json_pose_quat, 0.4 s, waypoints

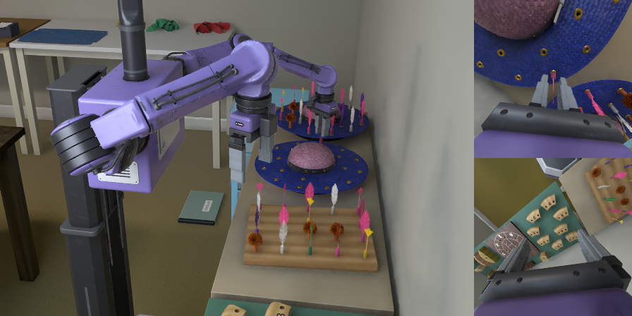R 403 -331 439, 0 0 -100, 39 92 0, 94. L 525 614 103, 0 0 -100, -74 67 0, 22. Base. Camera 547 -1324 965, -15 88 -45, 98 17 0
{"right": {"position": [0.403, -0.331, 0.439], "rotation": [0.000, 0.198, 0.980, 0.000], "gripper": 0.094}, "left": {"position": [0.525, 0.614, 0.103], "rotation": [0.001, -0.403, 0.915, -0.002], "gripper": 0.022}, "base": [0.000, 0.000, 0.000]}

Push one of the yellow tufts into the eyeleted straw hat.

{"left": {"position": [0.524, 0.606, 0.196], "rotation": [0.002, -0.399, 0.917, -0.002]}}
